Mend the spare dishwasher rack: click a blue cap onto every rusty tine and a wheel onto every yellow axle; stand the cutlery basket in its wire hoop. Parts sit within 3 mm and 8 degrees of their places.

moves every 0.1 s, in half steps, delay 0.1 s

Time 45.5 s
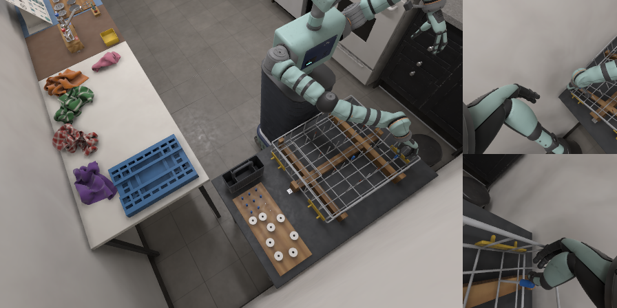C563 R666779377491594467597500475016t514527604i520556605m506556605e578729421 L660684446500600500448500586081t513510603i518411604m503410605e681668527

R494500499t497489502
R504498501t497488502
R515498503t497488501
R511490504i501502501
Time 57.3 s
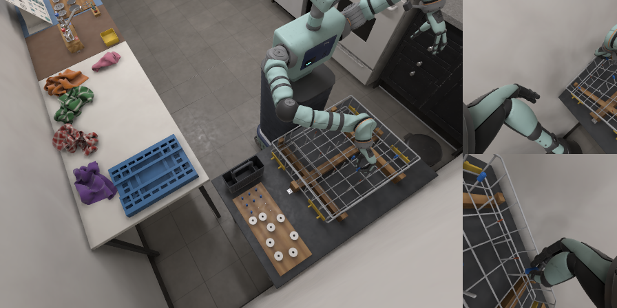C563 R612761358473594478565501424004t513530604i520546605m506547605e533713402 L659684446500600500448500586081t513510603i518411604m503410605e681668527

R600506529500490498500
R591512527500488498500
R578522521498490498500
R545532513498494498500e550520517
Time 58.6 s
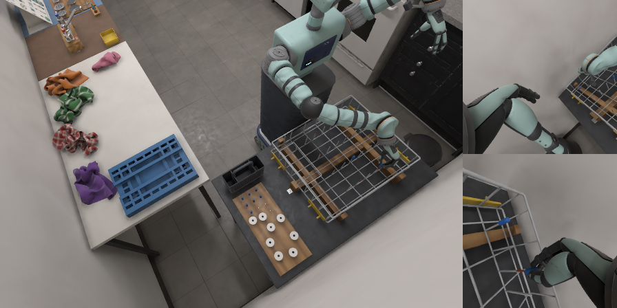C563 R638771365476594475572500431004t513530604i520546605m506547605e559720408 L660684446500600500448500586081t513510603i518411604m503410605e681668527

hold
hold
hold
R498498502
R501498504
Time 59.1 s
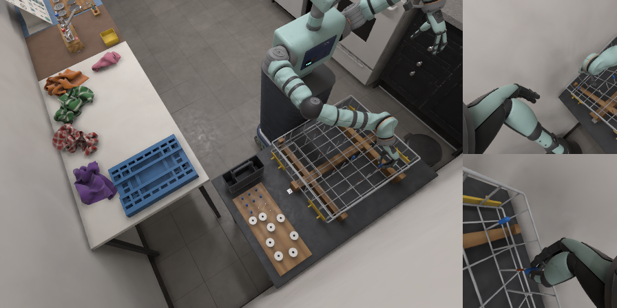C563 R638771365476594475572500431004t513530604i520546605m506547605e559720408 L659684446500600500448500586081t513510603i518411604m503410605e681668527

R501508504
R500518502
R498520500
R496520501t500503499m500499499
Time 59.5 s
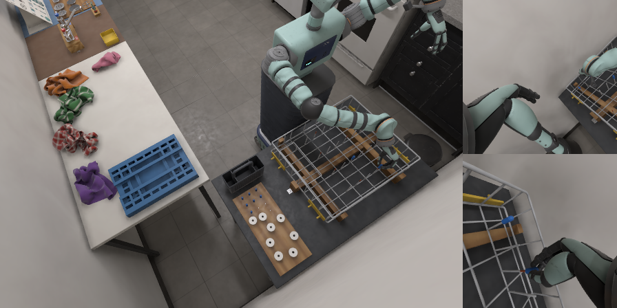C563 R638774365476594475572500431004t513530604i520546605m506546605e559722409 L659684446500600500448500586081t513510603i518411604m503410605e681668527

R496516501t500501500i500499500m500499500
R496510501t500499500i500501500m500501500
R498504502t500498500i500502500m500501500
R498500502t500498500i500503500m500502500
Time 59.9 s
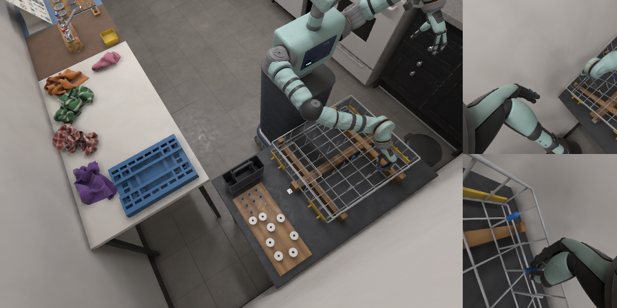C563 R638778364476594475572500431005t513529604i520546605m506547605e559724409 L659684446500600500448500586081t513510603i518411604m503410605e681668527

Rt500497500i500503500m500503500
R496494503t500494500i500507500m500508500
R496482503t500495500i500507500
R498470500t500497500
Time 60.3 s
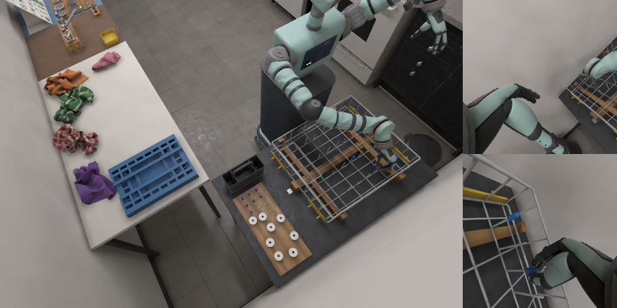C563 R638778365476594475572500431015t513525604i520551605m506552605e559724409 L660684446500600500448500586081t513510603i518411604m503410605e681668527

R503468495
R508474490
R514484487
R513492485
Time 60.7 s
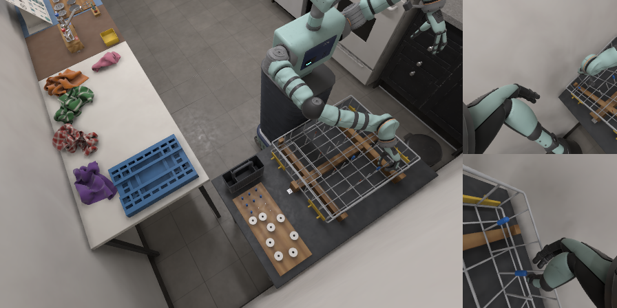C563 R639772363476594475572500431020t513523604i520555605m506556605e561722409 L659684446500600500448500586081t513510603i518411604m503410605e681668527

R507500493
R500504498
hold
hold
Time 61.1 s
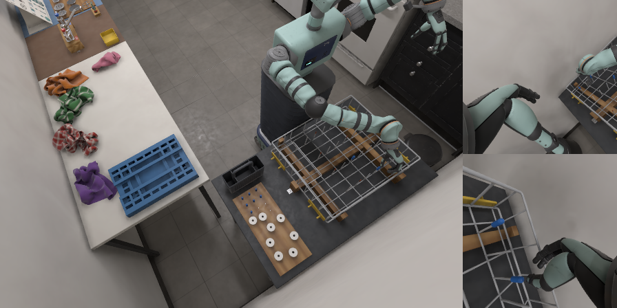C563 R641773361476594475572500431020t513523604i520556605m506556605e564723411 L660684446500600500448500586081t513510603i518411604m503410605e681668527

hold
hold
R500498502
R501500504
R499504504
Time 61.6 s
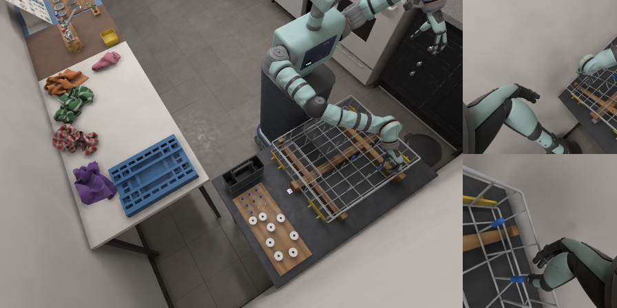C563 R641773361476594475572500431020t513523604i520556605m506556605e564723411 L659684446500600500448500586081t513510603i518411604m503410605e681668527

R496508503
R496510501
R496514501
R496516503
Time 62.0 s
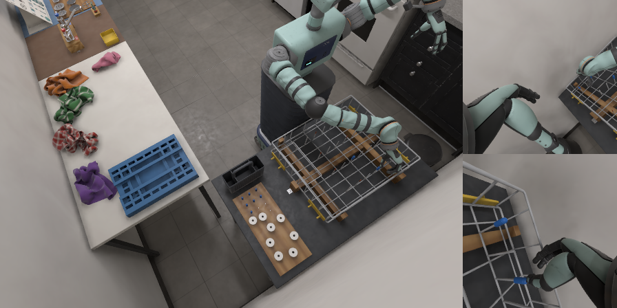C563 R642775361476594475572500431020t513523604i520556605m506556605e565724411 L659684446500600500448500586081t513510603i518411604m503410605e681668527

R496522501
R497524496
R495524495t504498501
R495524493t506498502
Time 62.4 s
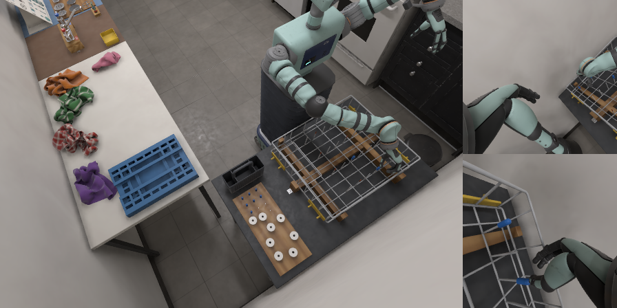C563 R642776362476594475572500431019t508525603i520556605m506556605e566725412 L659684447500600500448500586081t513510603i518411604m503410605e681668527

Rt508497502
Rt509497502
Rt510497502
R492520491t511496502
R492500491t512496502
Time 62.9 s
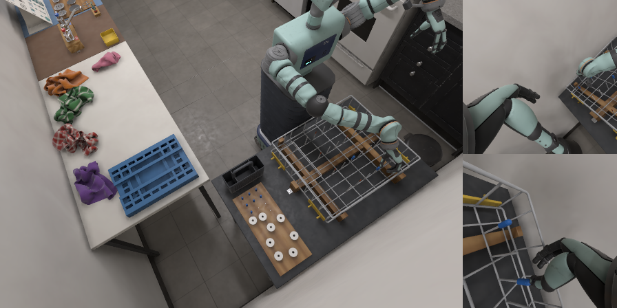C563 R642776362476594475572500431019t508525604i520556605m506556605e566725412 L659684447500600500448500586081t513510603i518411604m503410605e681668527

R488478492t512496502
R465458489500504498500t509496501e466466480
R438446488500510498500t499500500e446462472
R414458489500516498500t494502499e429470471
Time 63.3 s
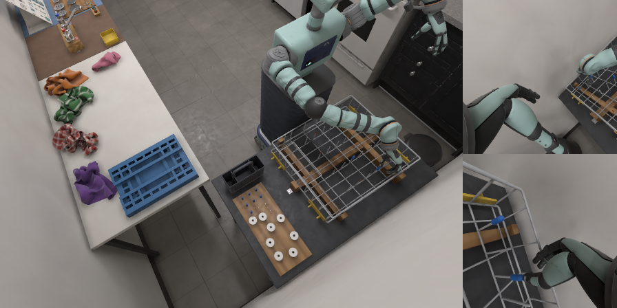C563 R639772360475594476571500430023t520521606i520556605m506556605e562722410 L660685445500600500448500586081t513510603i518411604m503410605e681668527

R399476483500520500500t493502499
R393488476500520500500
R393494474500520502500
R395494474502522502500
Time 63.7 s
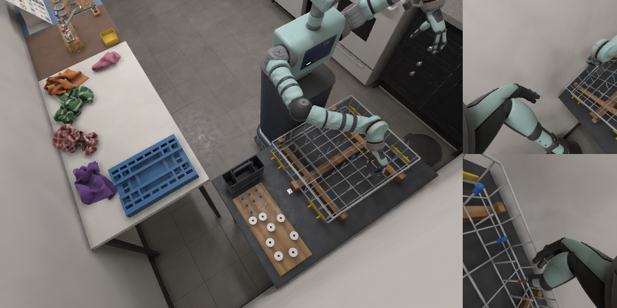C563 R619766356473594478561499421021t514523605i520556605m506556605e545716404 L659684447500600500448500586081t513510603i518411604m503410605e681668527

R395494474502522500500
R395492476500522500500
R395490476500522502500
R395490476500522502500e438484506
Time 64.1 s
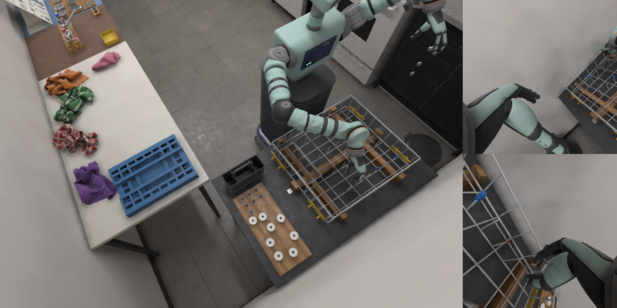C563 R593765349470594484546499411021t513523605i520556605m506556605e523714402 L659684446500600500448500586081t513510603i518411604m503410605e681668527

R395492476500520500500
R396494478500520500500
R398498478500522502500
R397504476502522502500
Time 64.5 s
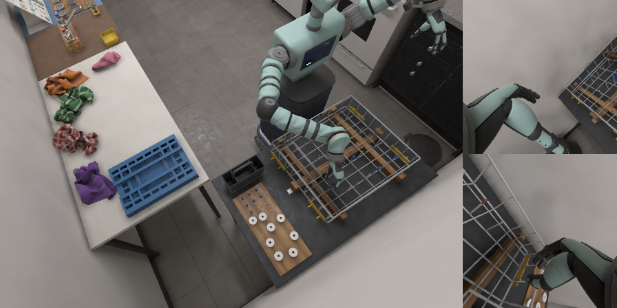C563 R573764344468594488534499406021t513523605i520556605m506556605e512711404 L659684446500600500448500586081t513510603i518411604m503410605e681668527

R397506476500520500500
R398510478500520500500
R400514477500520502500
R400522477500520502500
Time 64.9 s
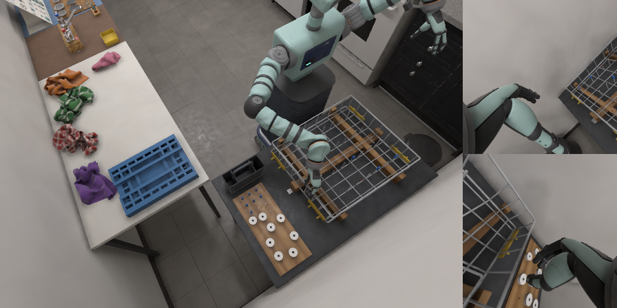C563 R550766339467594494518500402021t513523605i520556605m506556605e500712408 L659684446500600500448500586081t513510603i518411604m503410605e681668527

R402526477500522500500
R404528478498522500500
R404532478498520500500e481508508
R404534478500520500500
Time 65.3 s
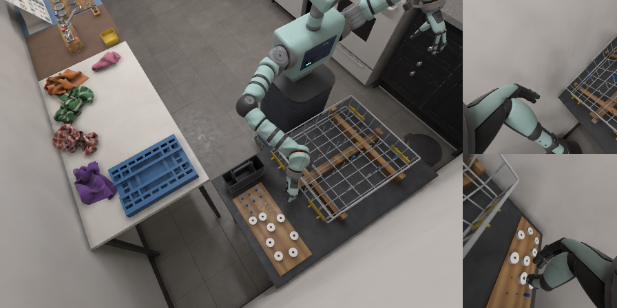C563 R529773333466594500502500400021t513523605i520556605m506556605e493714411 L659684446500600500448500586081t513510603i518411604m503410605e681668527

R404534480500520500500
R404536480500520500500
R406536480498520502500
R417538482498518502500
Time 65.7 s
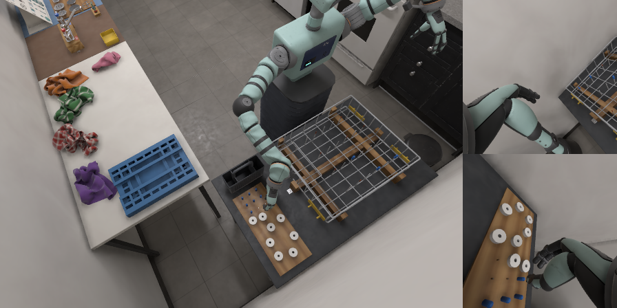C563 R507781328467594505487501401021t513523605i520556605m506556605e490717412 L659684446500600500448500586081t513510603i518411604m503410605e681668527

R434542487498516500500
R462544493
R485542499500502500500
R498524502
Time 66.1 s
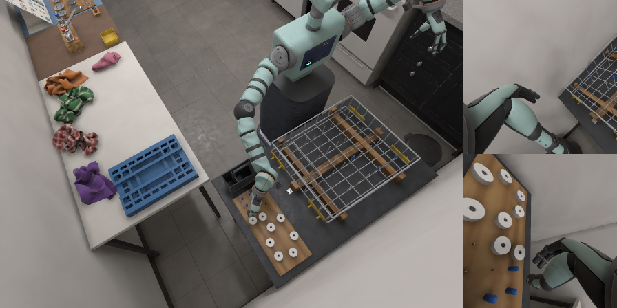C563 R493791325467594508476500403021t513523605i520556605m506556605e491723411 L659684446500600500448500586081t513510603i518411604m503410605e681668527

hold
hold
hold
hold
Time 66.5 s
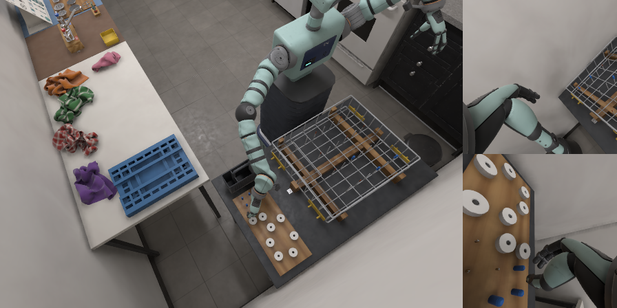C563 R492795325467594509476501403021t513523605i520556605m506556605e492725410 L659684446500600500448500586081t513510603i518411604m503410605e681668527

hold
R502494502
R505494503
hold
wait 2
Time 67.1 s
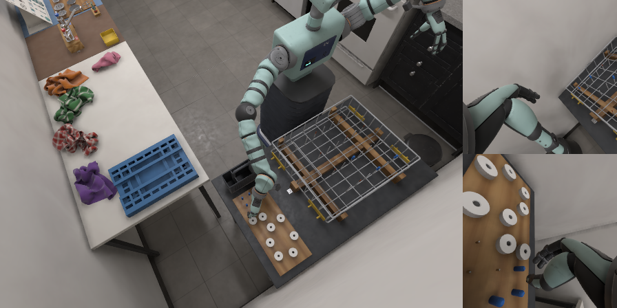C563 R493795324467594509476501403021t513523605i520556605m506556605e492725410 L659684446500600500448500586081t513510603i518411604m503410605e681668527

R502502502
R504510501
R505518503
R503520504
R501520504
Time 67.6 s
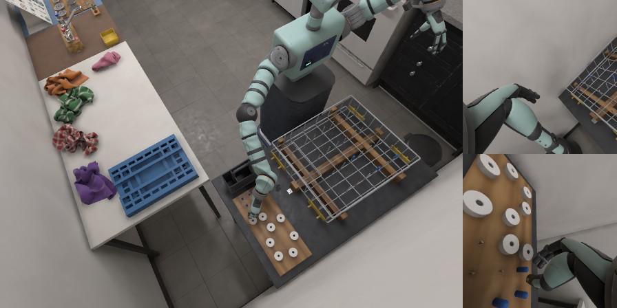C563 R493797324467594509476501403021t513523605i520556605m506556605e493727410 L659684446500600500448500586081t513510603i518411604m503410605e681668527

R501516504t500503500i500497500m500497500
R501510504t500505500i500495500m500495500
R501504504i500495500m500495500
Rt499505500i500494500m500494500
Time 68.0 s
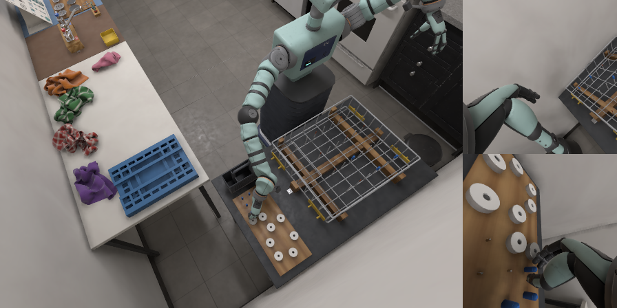C563 R493802324467594509476501403017t513525605i520553605m506554605e494729409 L659684446500600500448500586081t513510603i518411604m503410605e681668527

Rt499505500i500495500m500495500
hold
Rt500504499i499497499m499497499
Rt501504499
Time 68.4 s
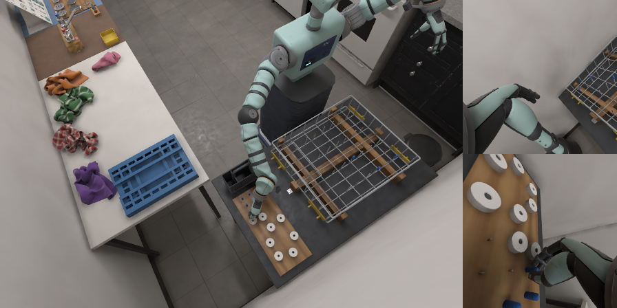C563 R493802324467594509476501403006t512530605i520548606m506548606e495730409 L659684446500600500448500586081t513510603i518411604m503410605e681668527

Rt501505499i499497499m500497499
R500492502m500497499
R501474504t500504499
R505452505e494472501
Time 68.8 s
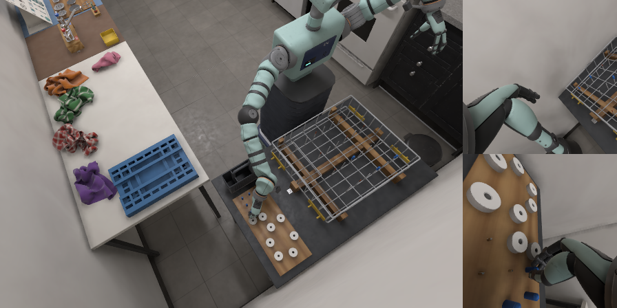C563 R493802324467594509476501403004t513531605i520547605m505547605e495730409 L659684446500600500448500586081t513510603i518411604m503410605e681668527

R526436509500498500500e496458501
R547430513500494500500e495460503
R569436519500492500500
R586446522500490500500
